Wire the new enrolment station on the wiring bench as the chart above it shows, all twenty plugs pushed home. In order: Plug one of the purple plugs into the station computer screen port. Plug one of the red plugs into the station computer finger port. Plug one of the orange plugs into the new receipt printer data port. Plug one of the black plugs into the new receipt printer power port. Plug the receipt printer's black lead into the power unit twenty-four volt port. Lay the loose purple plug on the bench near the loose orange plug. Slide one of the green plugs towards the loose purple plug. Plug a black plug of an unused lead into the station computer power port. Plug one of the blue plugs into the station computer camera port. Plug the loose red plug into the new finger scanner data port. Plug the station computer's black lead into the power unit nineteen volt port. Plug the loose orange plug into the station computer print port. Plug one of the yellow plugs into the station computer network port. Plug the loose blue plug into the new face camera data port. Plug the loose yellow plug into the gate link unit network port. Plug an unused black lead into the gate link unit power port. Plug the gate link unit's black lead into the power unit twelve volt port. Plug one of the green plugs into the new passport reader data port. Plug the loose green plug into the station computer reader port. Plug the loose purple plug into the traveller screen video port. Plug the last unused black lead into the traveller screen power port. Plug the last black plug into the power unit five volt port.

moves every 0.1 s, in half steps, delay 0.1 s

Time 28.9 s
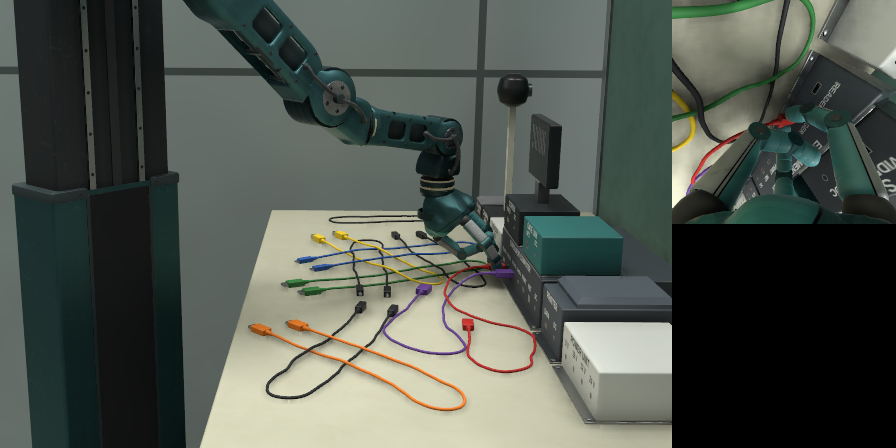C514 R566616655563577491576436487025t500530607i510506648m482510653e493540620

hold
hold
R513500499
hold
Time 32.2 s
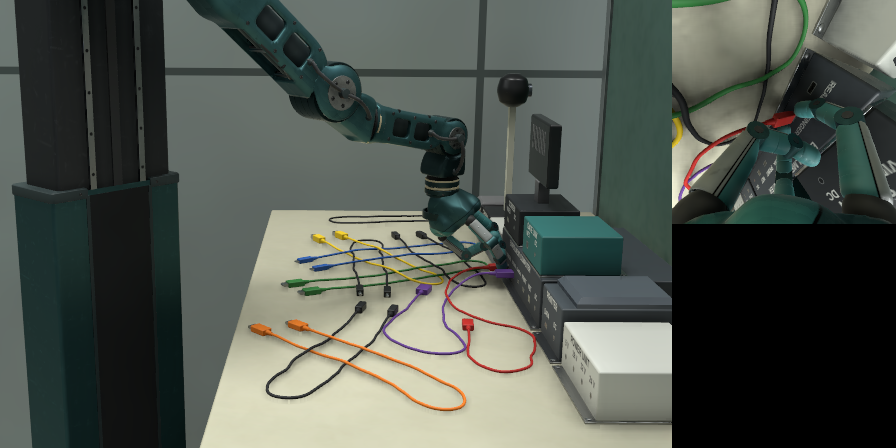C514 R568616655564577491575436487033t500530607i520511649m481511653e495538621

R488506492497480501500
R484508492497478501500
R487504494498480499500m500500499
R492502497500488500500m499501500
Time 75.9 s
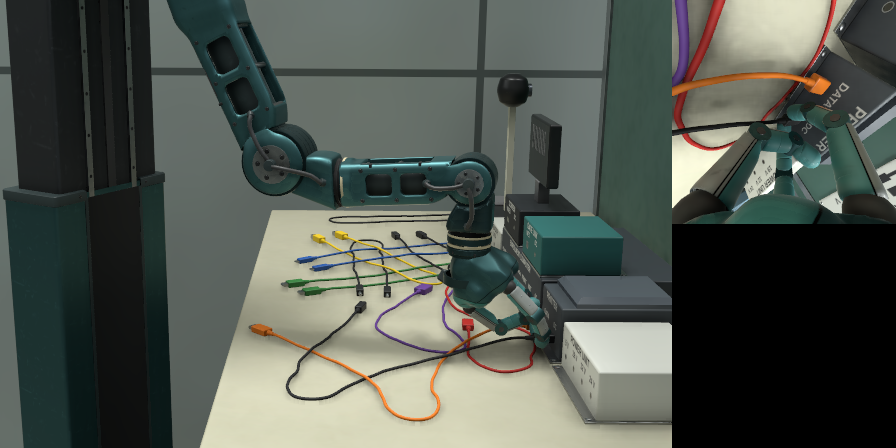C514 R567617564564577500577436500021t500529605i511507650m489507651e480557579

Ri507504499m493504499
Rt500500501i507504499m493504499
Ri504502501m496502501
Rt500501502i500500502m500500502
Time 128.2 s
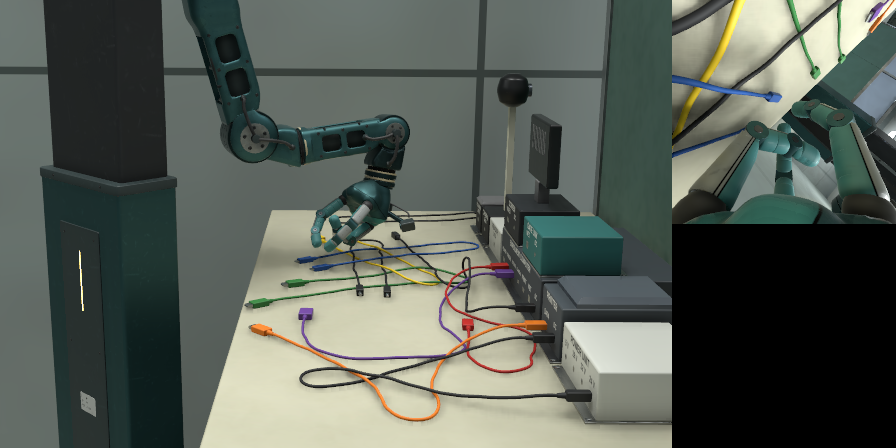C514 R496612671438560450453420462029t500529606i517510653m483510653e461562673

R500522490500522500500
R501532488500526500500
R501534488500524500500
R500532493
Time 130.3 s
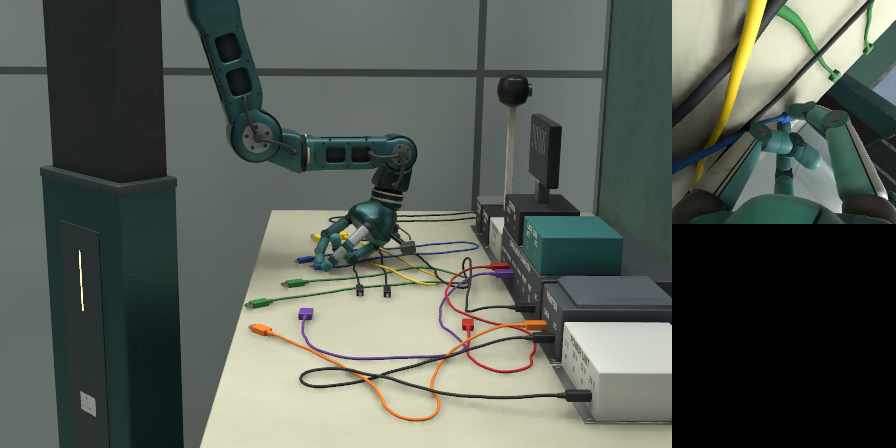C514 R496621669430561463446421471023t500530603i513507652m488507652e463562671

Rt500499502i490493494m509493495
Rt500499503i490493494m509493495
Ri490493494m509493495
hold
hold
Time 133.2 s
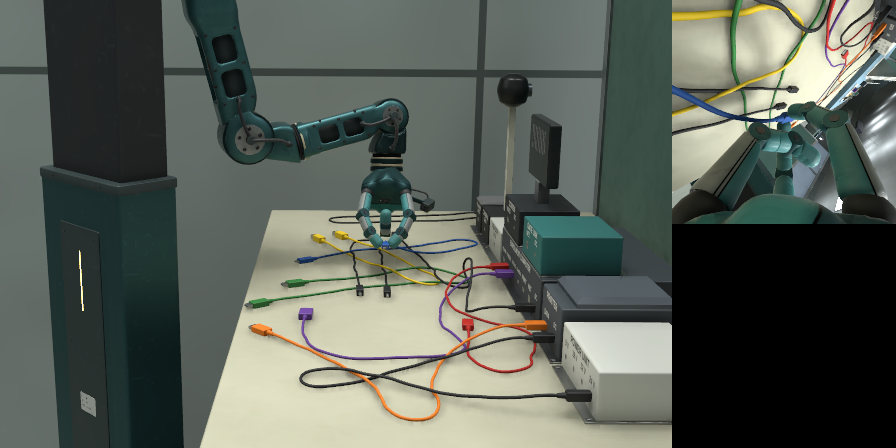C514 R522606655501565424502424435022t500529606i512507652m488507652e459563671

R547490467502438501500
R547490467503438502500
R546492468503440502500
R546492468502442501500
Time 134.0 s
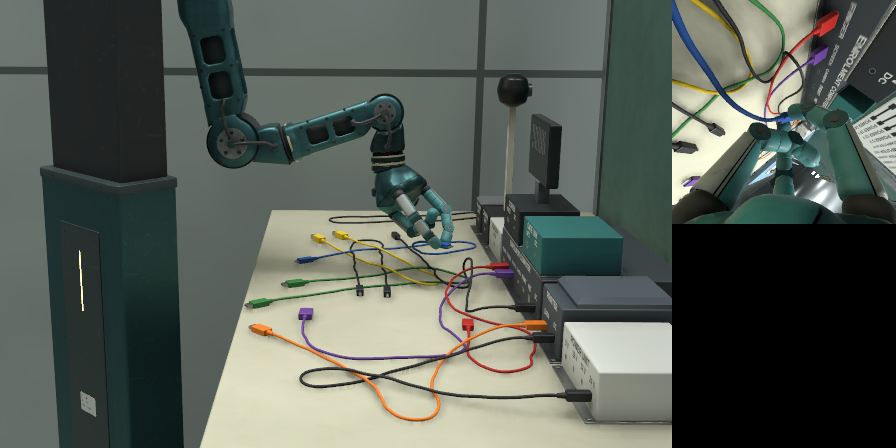C514 R542603642555568451552427456022t500529606i512507652m488507652e455564666

R546500468501444503500
R546500468499446502500
R543502469499450502500
R539504471501454503500
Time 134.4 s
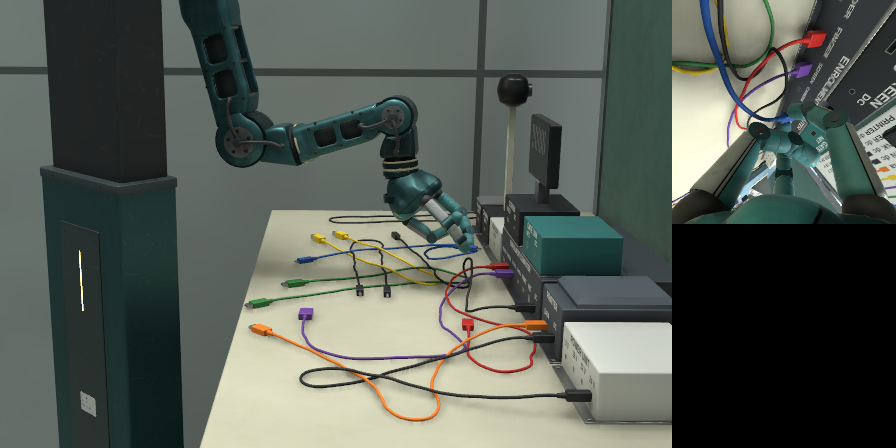C514 R552603637568569475566428479022t500529606i512507652m488507652e460562663

R534504475501460503500
R529504479499466502500
R523504484499474502500
R517504490499482502500
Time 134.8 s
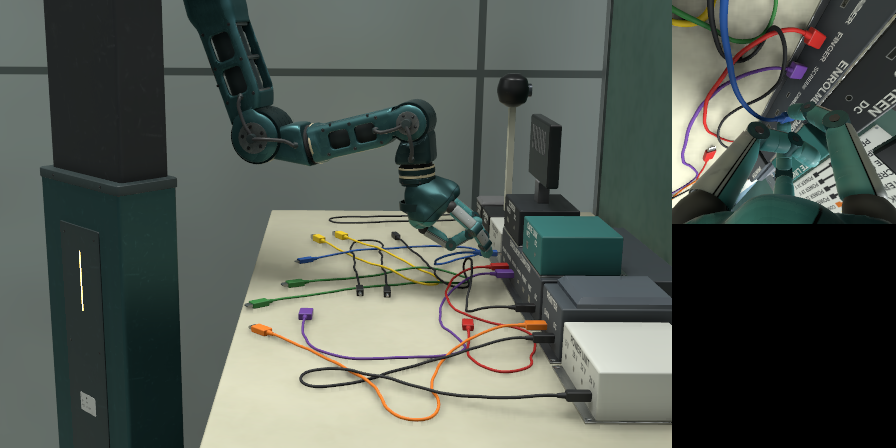C514 R559604632571570495570429498022t500529606i512507652m488507652e468560657

R509500494500490500500
R501500498
hold
hold
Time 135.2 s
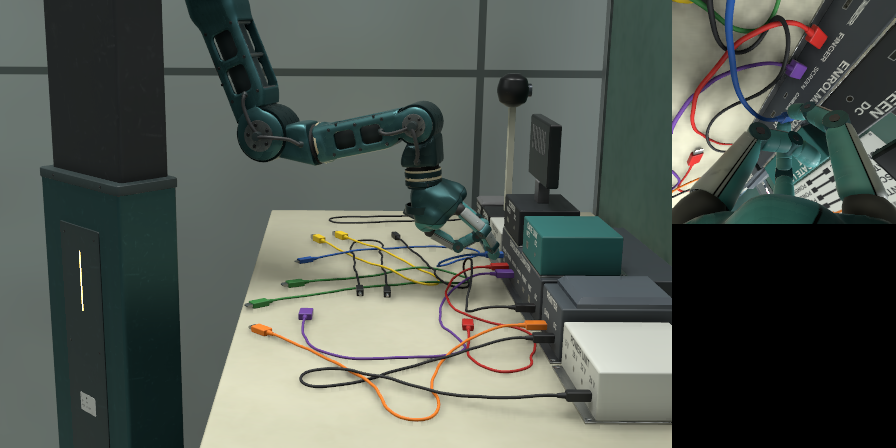C514 R561604631571570499570429502022t500529606i512507652m488507652e471559655

hold
hold
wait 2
R503516499498500499500
R504532501497500498500
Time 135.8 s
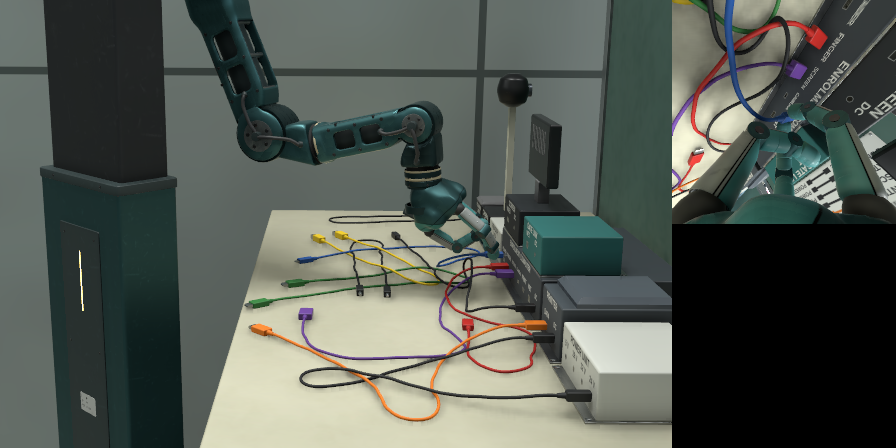C514 R561605631571570499570429502022t500529606i512507652m488507652e471559655

R504542501497500498500
R506540499497500498500
R510536500
R513526502498502499500
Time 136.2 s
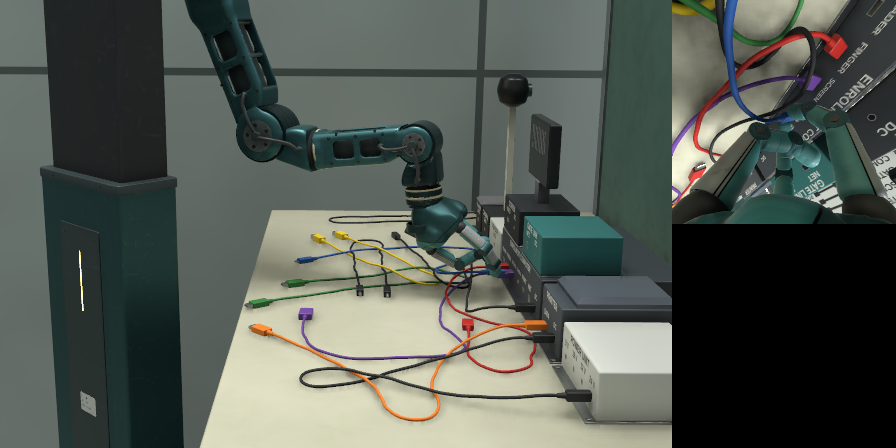C514 R562613631572569497569428504022t500529606i512507652m488507652e470559656

R516516501
R517508500
R516502498
R513500499
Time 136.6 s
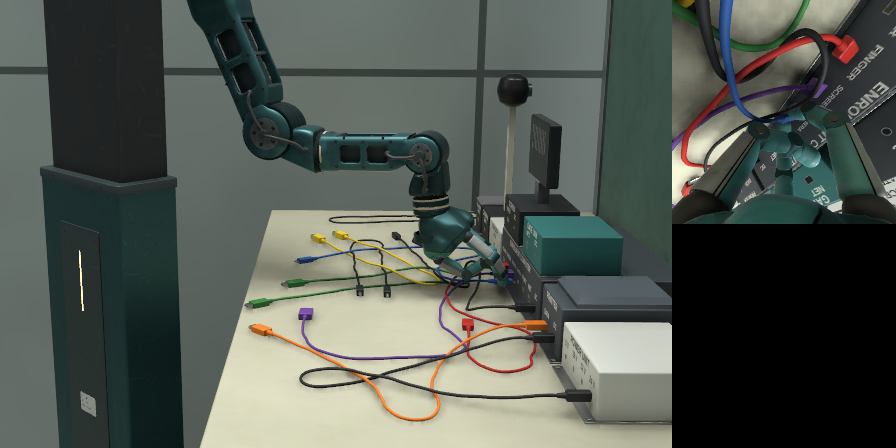C514 R565616631573569496569428504022t500529606i512507652m488507652e473558656

R520500499
R529500500
R529500500
R524500500
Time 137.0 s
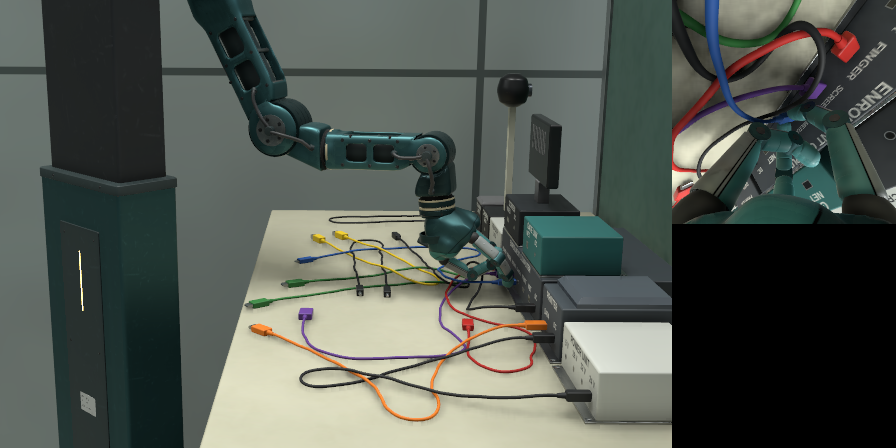C514 R568616631573569496569428504021t500529606i512507651m488507652e476557655

hold
hold
R496498499
R487496501
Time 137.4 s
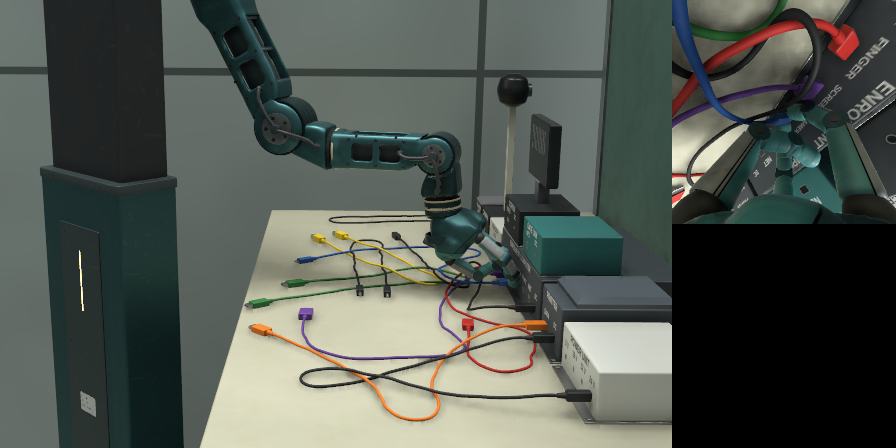C514 R570616631572569496569428504022t500529606i512507651m488507652e478556654

R487498501
hold
hold
hold
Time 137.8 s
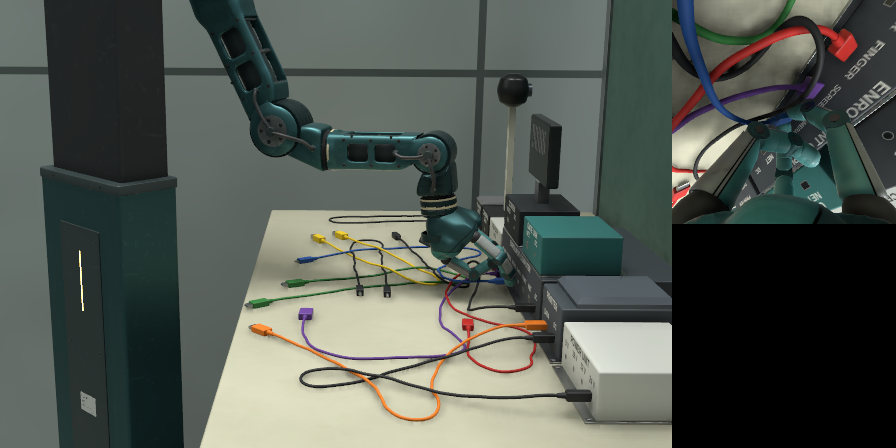C514 R568616631573569496569428504022t500529606i512507651m487507652e476557655

R494482498
R487466498500502500500
R468462493500514500500
R450474488499530497500
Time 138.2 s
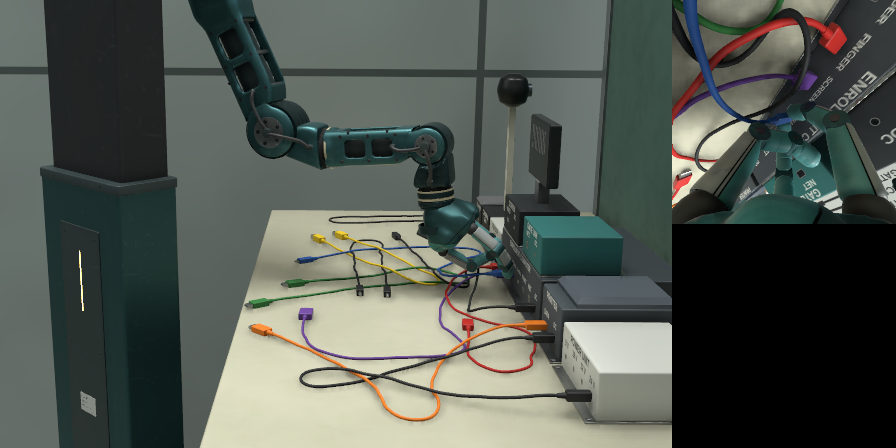C514 R566611631572569495569428503022t500529606i512507651m487507652e475557655

R436492481502548494500
R429506476501560491500
R426514474501566491500
R429514473500566493500
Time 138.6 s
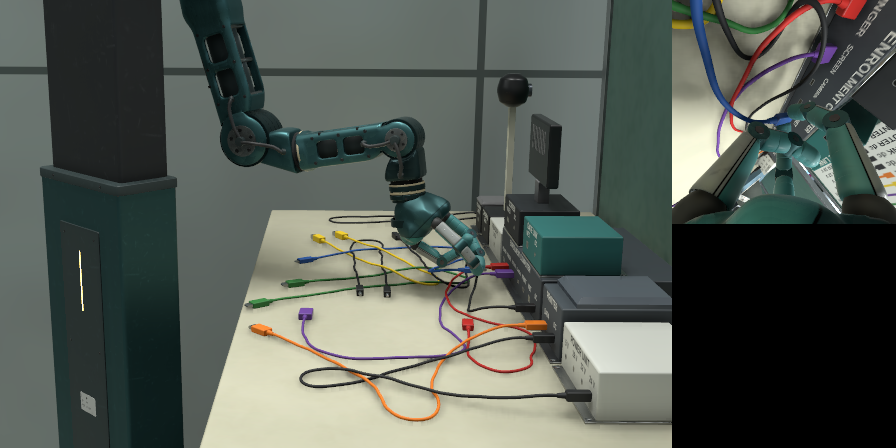C514 R553610626569566471563425479022t500529606i512507651m487507652e463562659

R431514473498564492500
R431514473498564492500
R436514473497558493500
R445514477496552495500
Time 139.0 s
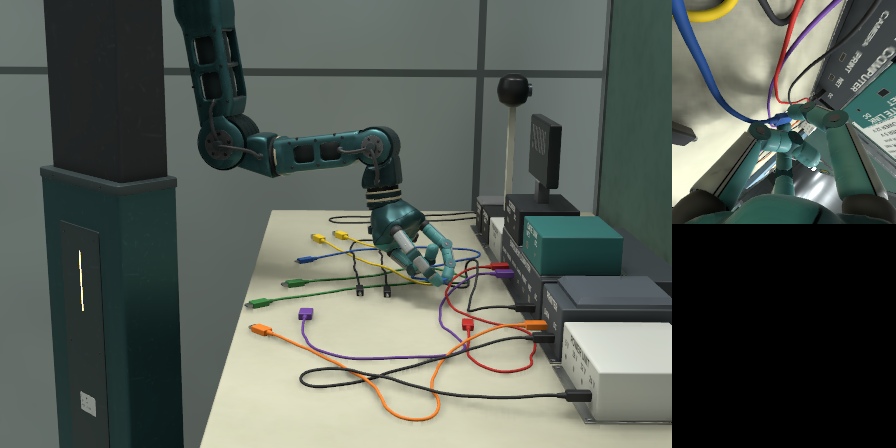C514 R538613619552562442543422455022t500529606i512507651m487507652e453564663

R461522483498538496500
R473530489499524497500
R487534494498512499500
R497528498
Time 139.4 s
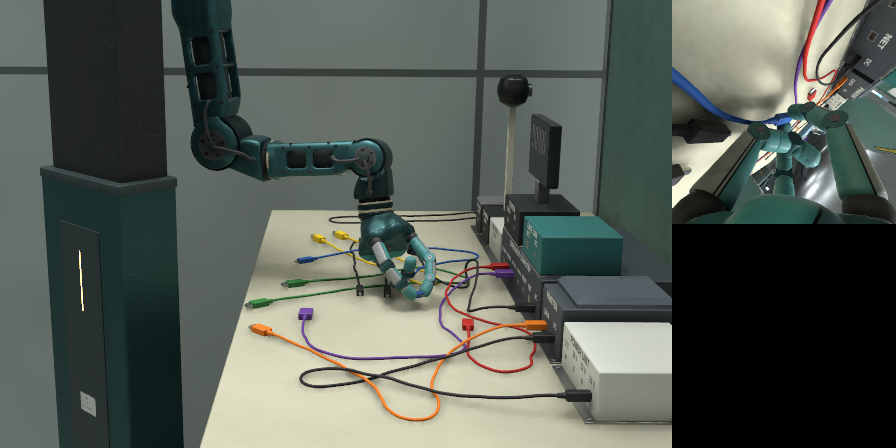C514 R530618616538560430529420447022t500529606i512507651m487507652e450564664

R500516500500500500500
hold
Rt500500501
Rt500499500
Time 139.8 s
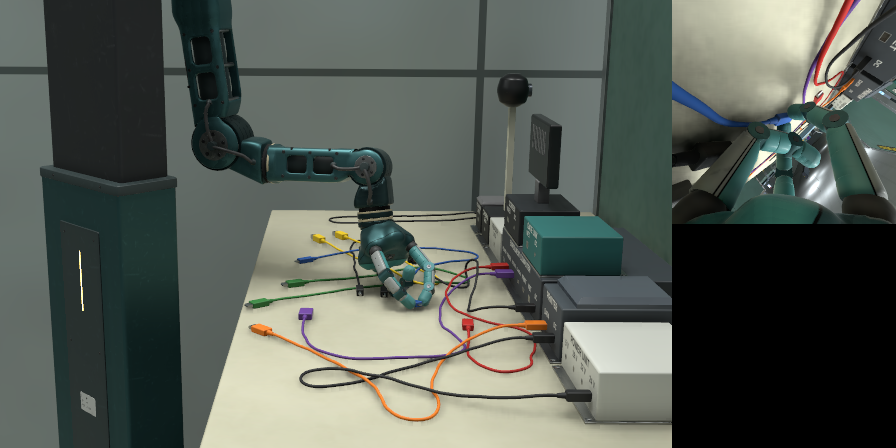C514 R530621616538560430529420447022t500529605i512507651m487507652e450564664

Rt500499498i507504500m494504500
Ri507504499m493504499
Rt500498498i507504499m493504499
Rt500498498i507504500m494503500
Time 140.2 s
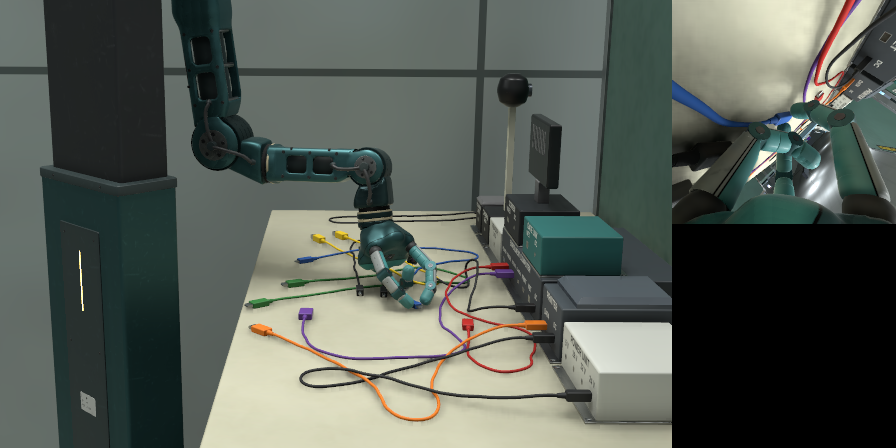C514 R530621616538560430529420447028t500529603i517510650m483510651e450564664

Rt500499498i502501501m499501501
Rt500500498i500500501m501499501
Rt500501502
Rt500501504i498499500m502499500
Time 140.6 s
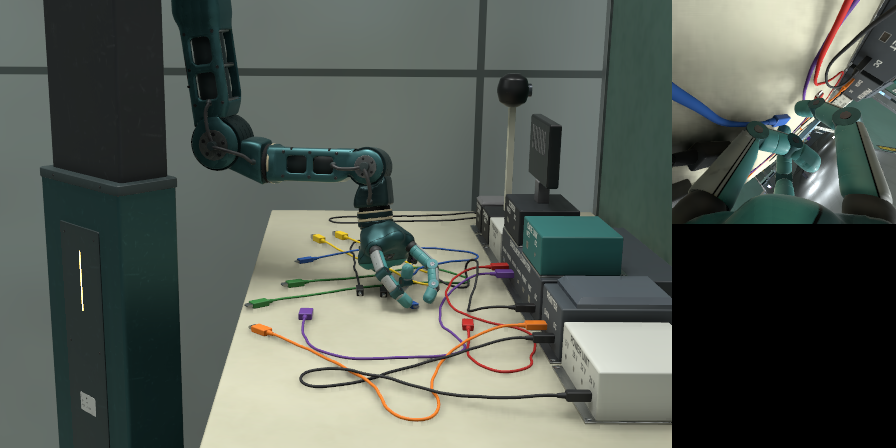C514 R530621615538560430529420447032t500528600i520511651m481511652e450564664

Rt500501505
Rt500501504
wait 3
R499490502
R498476503
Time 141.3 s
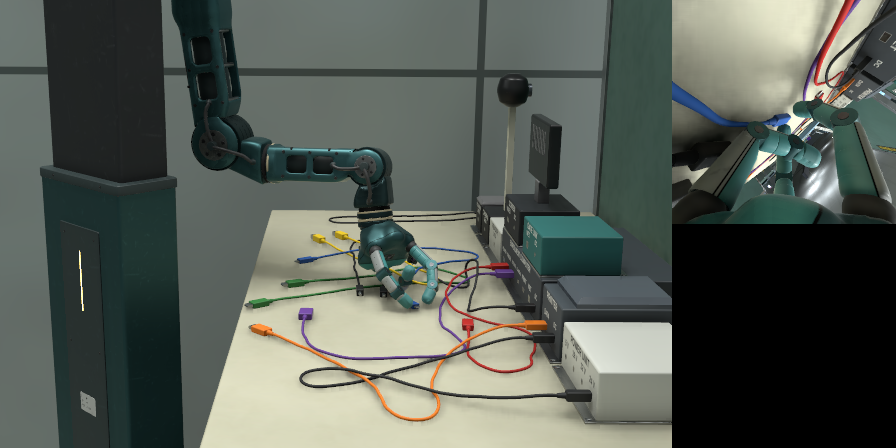C514 R530621616538560430529420447032t500530606i518511651m482511652e450564664

R497466508
R494466513i500500501
R493472514
R494480513
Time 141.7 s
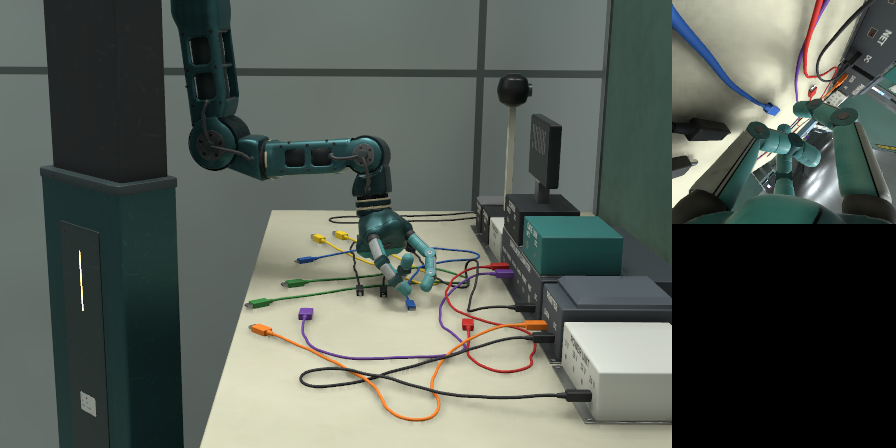C514 R529615617538560430529420447032t500530606i518511651m482510652e448564665

R497490508m499500500
hold
hold
hold
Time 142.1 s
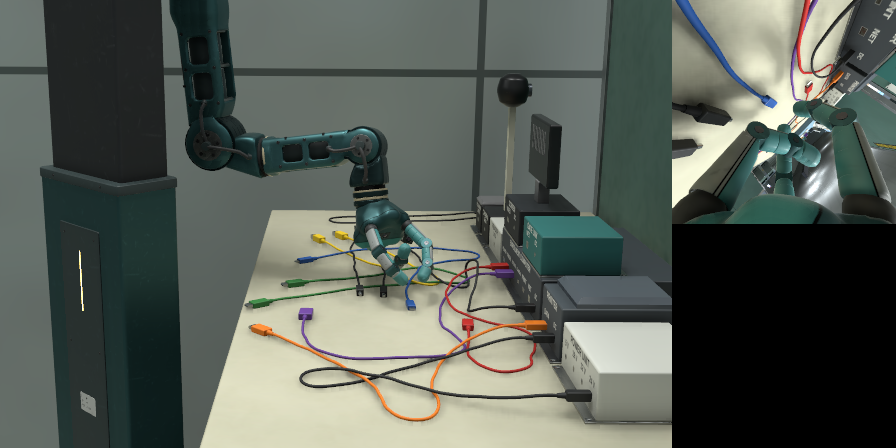C514 R528612619538560430529420447032t500530606i518511652m481511652e447564665

R500504500500510500500
R502508501500518500500
R504512501500528500500
R506516499500536500500
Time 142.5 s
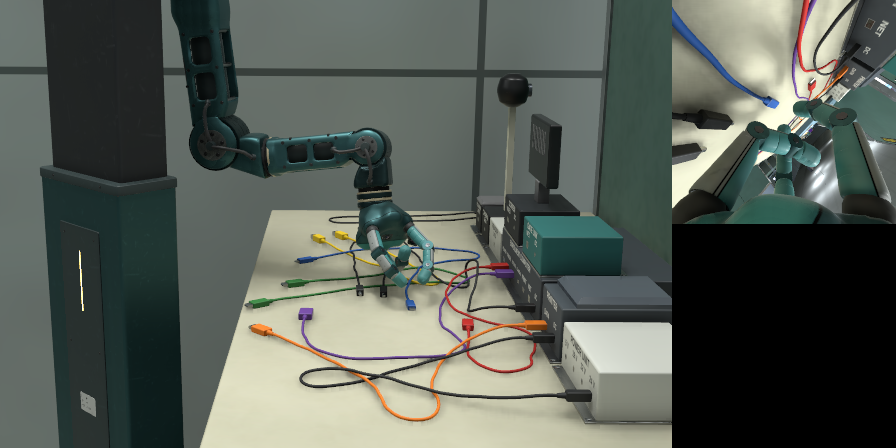C514 R528613619532560427524420445032t500530606i518511652m481511652e449564665

R506516499500540500500
R504516501500538500500
R503520499501530498500
R502524501501522498500
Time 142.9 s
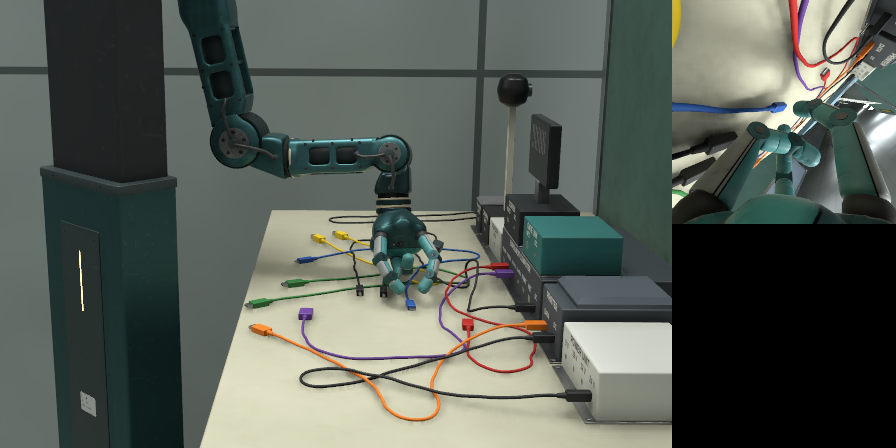C514 R529617618511560421509420441032t500530606i518511652m481511652e458563664

R500524500502512501500
R500520500
hold
R498506499
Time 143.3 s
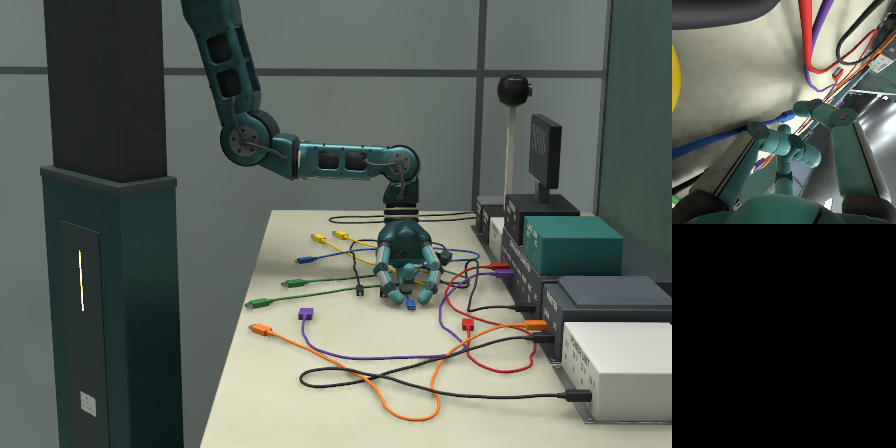C514 R529621619505560420504420440033t500531605i518511652m481511652e462562663

R498506499
hold
Ri493496501m507496501
Ri485491492m515491492
Ri485491492m515491492
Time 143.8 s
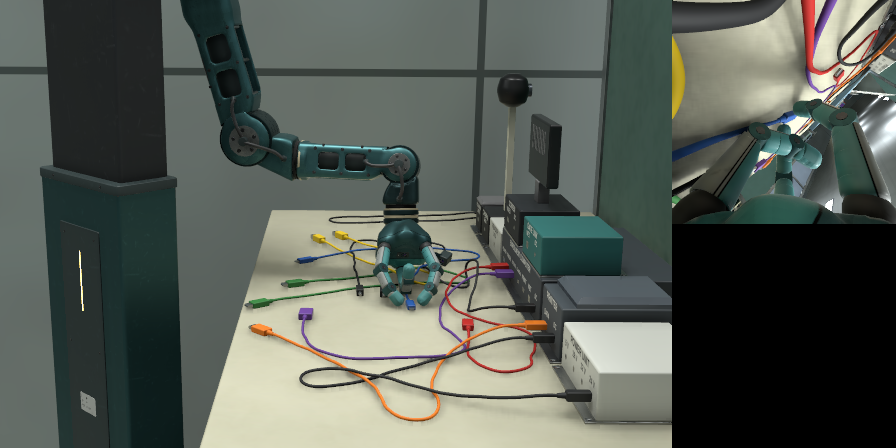C514 R529621619505561421504421439032t500531605i518510652m482510652e462562663

Ri485491491m515491491
Ri485492491m515492491
hold
hold
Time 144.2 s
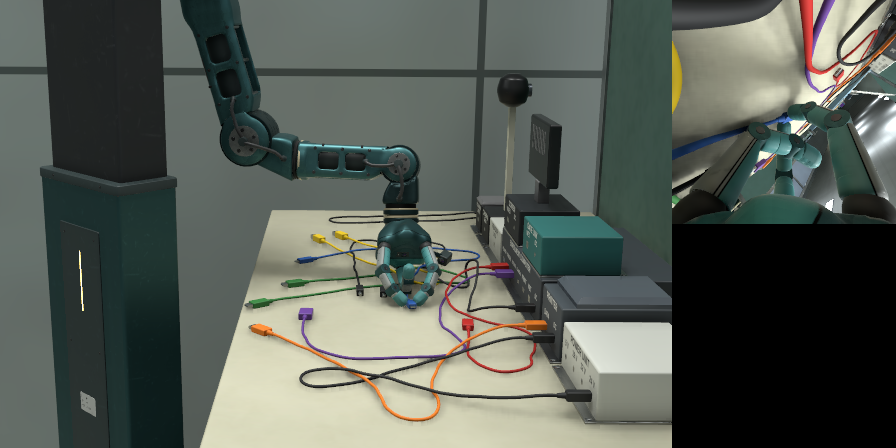C514 R529621619505561421504421439023t500530605i512507650m488507650e462562663

hold
hold
hold
hold
R500486500
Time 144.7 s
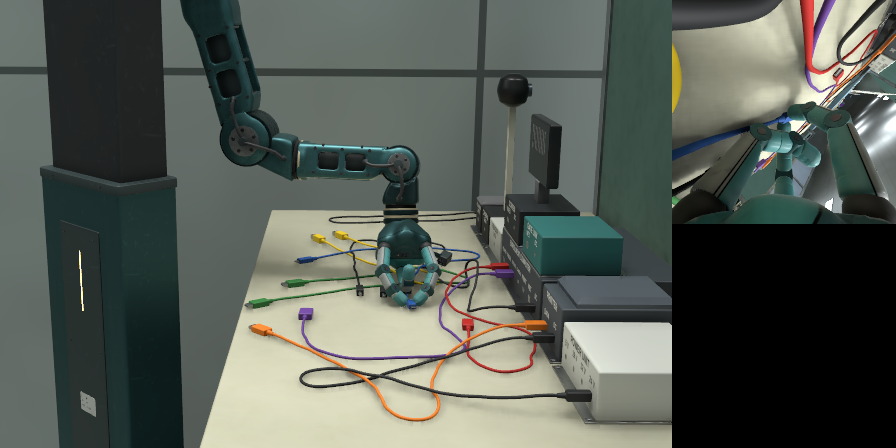C514 R529621618505560421504420440022t500530606i512507650m488507650e462562663

R500468500500496500500
R503454502500480500500
R505452506502462501500
R512450508502446501500
